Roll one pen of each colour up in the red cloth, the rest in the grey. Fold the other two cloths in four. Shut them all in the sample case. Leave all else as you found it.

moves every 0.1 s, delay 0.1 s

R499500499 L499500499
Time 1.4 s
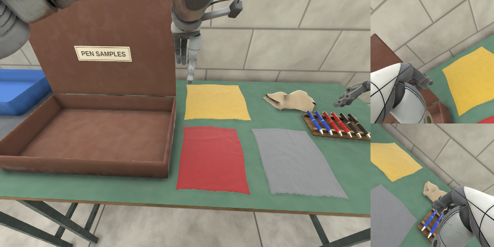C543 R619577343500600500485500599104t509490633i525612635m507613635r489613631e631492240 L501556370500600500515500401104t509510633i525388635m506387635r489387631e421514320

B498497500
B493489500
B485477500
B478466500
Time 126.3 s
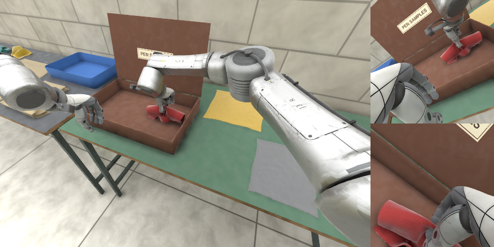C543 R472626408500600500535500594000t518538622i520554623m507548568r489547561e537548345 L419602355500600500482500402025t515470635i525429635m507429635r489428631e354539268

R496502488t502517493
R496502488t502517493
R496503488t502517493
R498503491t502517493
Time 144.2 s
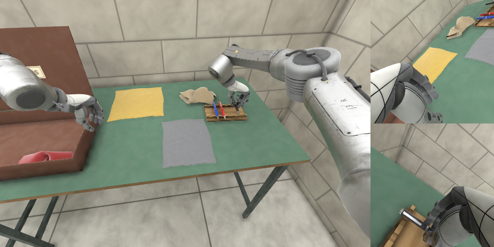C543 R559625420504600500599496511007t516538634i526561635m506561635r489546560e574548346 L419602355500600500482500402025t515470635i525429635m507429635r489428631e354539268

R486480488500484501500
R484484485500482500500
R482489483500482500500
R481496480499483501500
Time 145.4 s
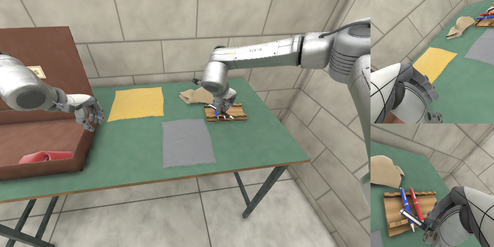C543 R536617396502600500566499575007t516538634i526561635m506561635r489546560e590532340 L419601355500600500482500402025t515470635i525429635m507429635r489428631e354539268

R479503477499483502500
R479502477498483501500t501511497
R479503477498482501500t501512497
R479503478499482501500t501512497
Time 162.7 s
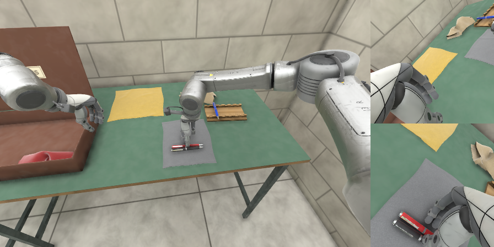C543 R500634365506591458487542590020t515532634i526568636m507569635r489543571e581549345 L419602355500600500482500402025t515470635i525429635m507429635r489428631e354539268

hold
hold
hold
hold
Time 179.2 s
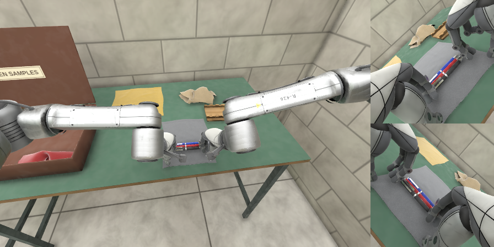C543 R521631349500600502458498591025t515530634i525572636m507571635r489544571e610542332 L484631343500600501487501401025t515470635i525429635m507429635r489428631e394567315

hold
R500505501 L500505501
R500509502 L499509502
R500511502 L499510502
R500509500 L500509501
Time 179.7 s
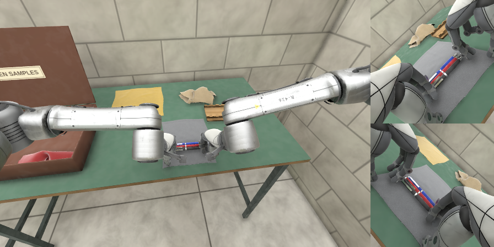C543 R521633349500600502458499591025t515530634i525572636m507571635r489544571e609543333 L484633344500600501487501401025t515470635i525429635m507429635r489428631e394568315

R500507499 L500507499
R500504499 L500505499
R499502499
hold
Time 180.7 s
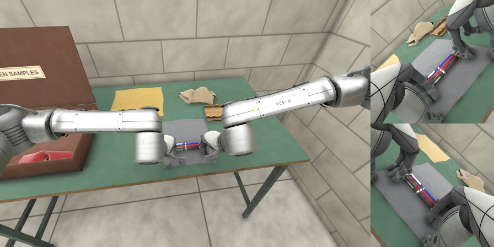C543 R521636350500600501458499591021t515532634i525569635m507569636r489544571e609545333 L484636344500600501487501401021t515469635i525431635m507431635r489430631e395570315

R499502503t501504500i500496500m500494500 L500502503t501494500i500505500m500505500r500505500
R499502503t501504500i500495500m500494500 L500502503t501494500i500505500m500505500r500505500
R499502502t501504500i500495500m500494500 L500502502t501493500i500505500m500505500r500506500
R498502502t501505500i500495500m500494500 L500502502t501493500i500505500m500505500r500506500
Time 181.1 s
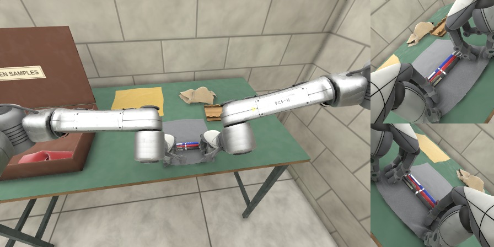C543 R520636351500600501458499591010t516536634i525564635m507562636r489544571e608545334 L484636345500600501487501401009t516463635i525438636m507438635r489437632e395570315

R498502502t501505500i500495500m500494500 L500502503t501493499i500506500m500505500r500506500
R499502502t501505500i500495500m500494500 L500502503t501492499i500506500m500506500r500506500
R499502502t501505500i500494500m500494499 L500502502t501493500i500506499m500506500r500506500
Rt501505500i500494499 L500502501t501494500i500505499m500505500
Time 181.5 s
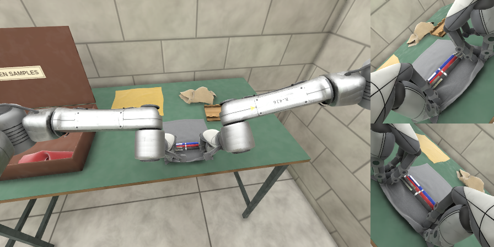C543 R520636352500600502458499591000t517541635i526558636m507555636r489544571e608545334 L484636346500600501487501401000t517456635i525444636m507444636r489444632e395569315

Rt501504499i500497499 Lt502487495i498509497m500504498
Rt502516495i498493498m499492496r500500498 Lt503474489i496515494m499507496
Rt503526489i496489495m498487492r500500497 Lt504466484i494519491m499510495
Rt504534484i495485493m497483490r500500497 Lt504467485
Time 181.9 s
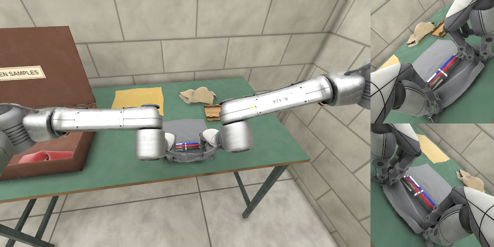C543 R519635352500600502458499591000t517541635i526554635m508554636r489544571e608545334 L484636347500600501487501401000t518453635i526446636m507449635r489448632e395569315

Rt504533485r500500497 Lt504469485m499506497
Rt504532485r500500497 Lt503471486
Rt504532485i498484493r500500497 Lt503472486
Rt504532485r500500497 Lt503472486
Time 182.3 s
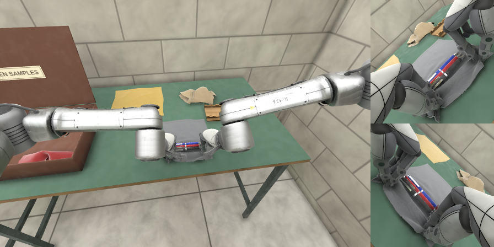C543 R519636352500600502458499591000t517543635i522554635m507551635r489544567e608545334 L484636347500600501487501401000t519449634i528445636m505455632r489448632e395570315

Rt504532485r500501497 Lt503472486
R500500500t504532485i495487494r500501497 L500500500t503472486
R500498501498500500500t504532485r500501497 L499498501499500500500t503472486
R500496502t504531485r500501498 L499496502498500500500t503473486
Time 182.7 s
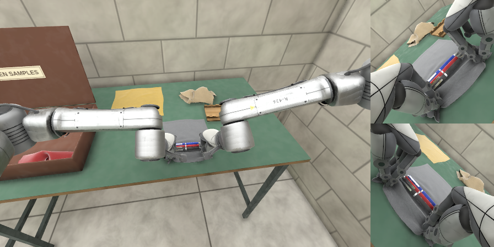C543 R519635352500600502458499591000t517543635i524552635m507551635r489545563e608545334 L484636347500600501487501401000t519448634i528445636m505456632r489448632e395569315

R499494503498500500500t504531486i501486494 L499494503497500500500t503473486
R499493504496500500500t504532485r500501499 L499493504495500499500t503473486
R499492505493500499500t504532485 L499492506493500499500t503473487
R500494504494500499500t504531486 L500494504494500499500t503473487
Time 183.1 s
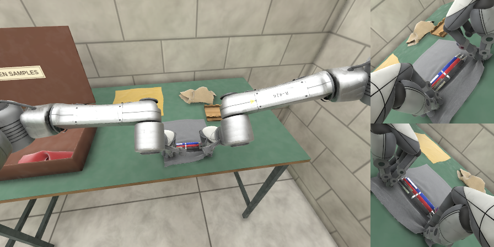C543 R519633353500600497458503591000t517543635i520553635m506550635r489546561e608542333 L484633348500600497487497401000t519448634i529444636m505456632r489448632e394567315

R499497502497500500500t504531486 L500497501t503473487
Rt504531486 Lt503473486
Rt504531486 L500500499t499506500i496501499m501489503r500496500
Rt504531486 Lt499506501m501489504
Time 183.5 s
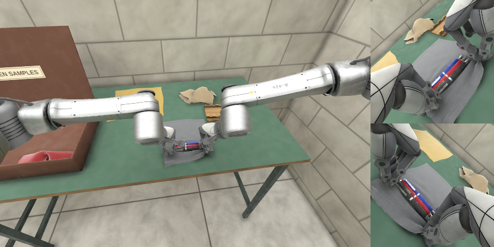C543 R519631354501600491458508590000t517543635i521553635m506550635r489546560e607540333 L484631349501600491487491401000t519448634i529444636m505456632r489448632e394566315

Rt504531486
Rt504531486 Lt501496498i498506498m501496502
Rt504531486 Lt500499499i499504499m500496502
Rt504531486 Lt500502500m500495502
Rt504531486 Lt500501500
Rt504531486
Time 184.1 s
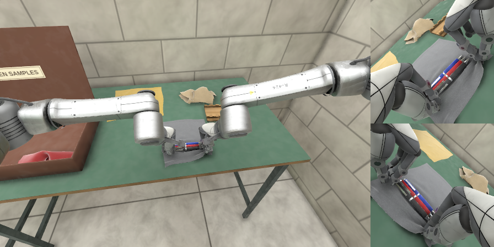C543 R519631354501600491458508590000t517543635i521553635m506550635r489546560e607540333 L484631349501600491487492401000t518452634i526443636m506450633r489445632e394566315

Rt504531486
Rt504531486 Lt500500499
Rt504531486
Rt504531486 Lt500499499
Rt504531486 Lt500499500i500503499
Rt504531486 L500501498502500500500t499505501i501496501m500491503r500495500
Rt504531486 L500501496504500500500t497515501i501493500m500482504r500493499
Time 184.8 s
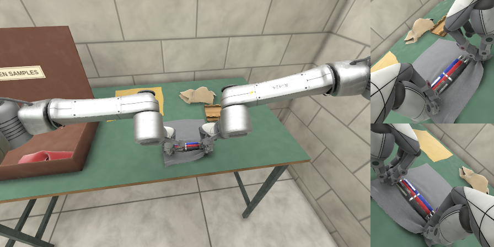C543 R519631354501600491458508591000t517543635i521553635m506550635r489546560e607540333 L484631349501600492487492401000t518453633i526443636m506448633r489444632e394566315

Rt504531486 L500501495505500501500t497520500i500484500m500480502r500488500
Rt504531486 L500502495505500501500i500485500m500488500r500486500
Rt504531486 L500503496505500501500t499508500i499490499m500493499r500490500
Rt504531486 L500503495505500500500r500494500
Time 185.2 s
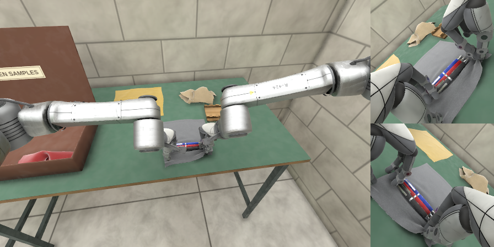C543 R519631354501600491458508590000t517543635i521553635m506550635r489546560e607540333 L484632348500600499487499401028t515472634i526427637m506428636r489430631e394566315

Rt504531486 L500503496504500500500
Rt504531486 L500504497503500501500t500499500m501500500
Rt504531486 L500505498502500501500m500501500
Rt504531486 L500505498i499501500m500501500
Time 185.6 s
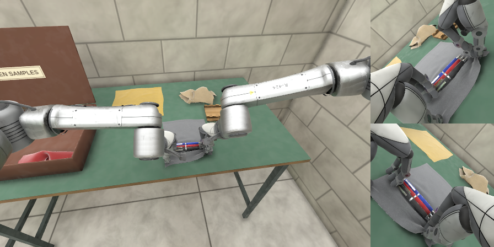C543 R519631355501600491458508591000t517543635i521553635m506550635r489546560e607540333 L484633347499600504487504401030t515473634i525426635m506426635r489426631e395568315

Rt504531486 L500505498
Rt504531486 L500505499
Rt504531486 L500505499
Rt504531486 L499505499
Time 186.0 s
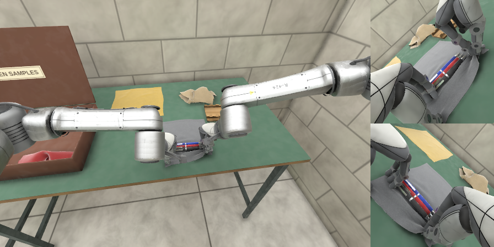C543 R519631354501600491458508591000t517543635i521553635m506550635r489546560e607540333 L484635347499600504487504401029t515472634i525427635m506427635r489426631e395569315

Rt504531486
Rt504531486
Rt504531486 Lt500500501
Rt504531486
Rt504531486 Li500502500m500502500r500502500
Rt504531486 L500503500t501497500i500505500m500505500r500505500
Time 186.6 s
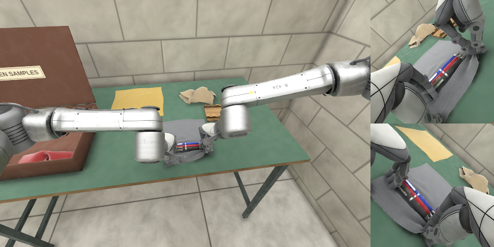C543 R519631355501600491458508591000t517543635i521553635m506550635r489546560e607540333 L484635347499600504487504401028t515471634i525427635m506427635r489426631e395569315

Rt504531486 L500503501t501495500i500505500m500505500
Rt504531486 Li500505500m500505500r500505500
Rt504531486 L500503502t501495500i500505500m500505500r500505500
Rt504531486 Lt501495500i500505500m500505500r500505500
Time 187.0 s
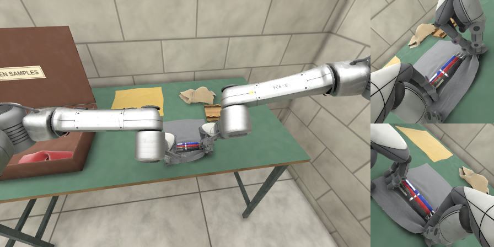C543 R519631355501600491458508591000t517543635i521553635m506550635r489546560e607540333 L484635347499600504487504401019t515468634i525433636m506433636r489432631e395569316

Rt504531486 L500503501t501495500i500506500m500505500r500505500
Rt504531486 L500503501t501494500i500506500m500505500r500505500
Rt504531486 L500503501t501494500i500506500m500505500r500505500
Rt504531486 L499503501t501494500i500506500m500506500r500505500
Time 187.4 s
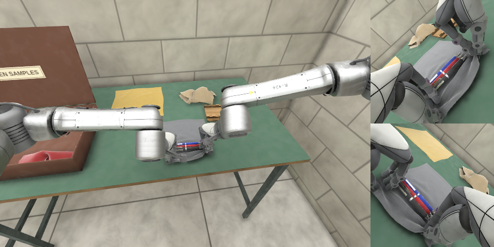C543 R519631355501600491458508591000t517543635i521553635m506550635r489546560e607540333 L484635348499600504487504401007t516463635i525440636m506439636r489439631e395569316

Rt504531486 L499503501t501494500i500506500m500506500r500505500
Rt504531486 L500503502t501494500i500507499m500506500r500505500
Rt504531486 Lt501494500m500506500r500506500
Rt504531486 Lt501493500
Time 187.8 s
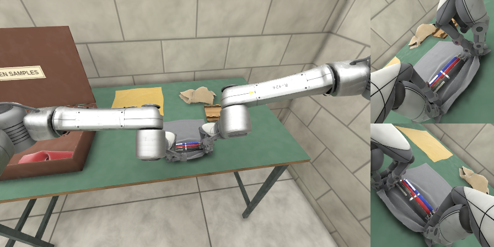C543 R519631355501600491458508591000t517543635i521553635m506550635r489546560e607540333 L484635349499600504487504401000t517458635i525447635m506446636r489445632e395569316

Rt504531486 Lt501493499i500501500m500501499
Rt504531486 Lt502484494i498508497m500505497
Rt504531486 Lt503473488i496515493m500508495
Rt504531486 Lt504468484i494518491m499510494
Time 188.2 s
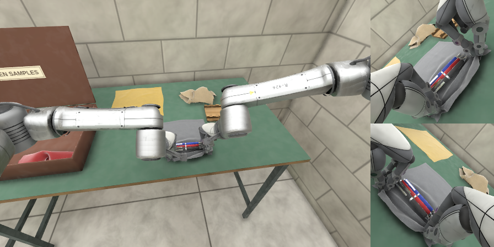C543 R519631355501600491458508591000t517543635i521553635m506550635r489546560e607540333 L484635349499600504487504401000t518454635i526447635m506449635r489449632e396569316

Rt504531486 Lt504470485i493517492m499509495
Rt504531486 Lt503473487i491515493
Rt504531486 Lt502476488i492518492
Rt504531486 Lt502476488i492520491
